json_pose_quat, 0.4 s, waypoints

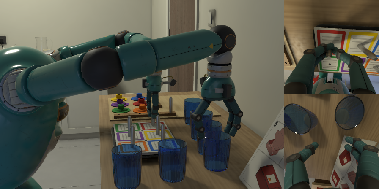R 586 -388 139, -1 3 -100, 97 25 0, 70, tips 0 -44 145, 12 43 146, -12 43 146. L 485 6 78, -1 2 -100, 0 -100 -2, 0, tips 0 9 144, 12 -1 143, -12 -9 145. Base. Camera 294 -1209 436, 12 97 -22, 99 -13 -1
{"right": {"position": [0.586, -0.388, 0.139], "rotation": [0.011, -0.611, -0.792, -0.009], "gripper": 0.070, "thumb": [0.000, -0.044, 0.145], "index": [0.012, 0.043, 0.146], "middle": [-0.012, 0.043, 0.146]}, "left": {"position": [0.485, 0.006, 0.078], "rotation": [0.012, -1.000, -0.002, 0.005], "gripper": 0.000, "thumb": [0.000, 0.009, 0.144], "index": [0.012, -0.001, 0.143], "middle": [-0.012, -0.009, 0.145]}, "base": [0.000, 0.000, 0.000]}

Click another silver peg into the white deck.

{"right": {"rotation": [0.014, -0.611, -0.791, -0.013], "thumb": [0.000, -0.045, 0.145], "middle": [-0.012, 0.043, 0.147]}, "left": {"position": [0.482, 0.007, 0.070], "rotation": [0.012, -1.000, -0.002, 0.004], "thumb": [0.000, 0.001, 0.141], "index": [0.012, 0.000, 0.143], "middle": [-0.012, -0.002, 0.143]}}
